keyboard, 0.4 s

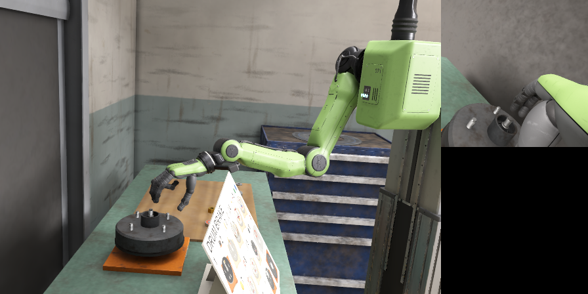R -116 407 1073, -37 91 -19, -83 -42 -37, 62, tips 15 8 124, 24 85 125, 6 85 125, -10 40 66. Base. Camera 1380, 1 22 97, 100 -6 0

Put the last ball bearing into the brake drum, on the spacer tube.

> d9 f8 w22 i1 e1 l3 x9 thumb 0 6 0 index 0 -5 0 middle 0 -5 0
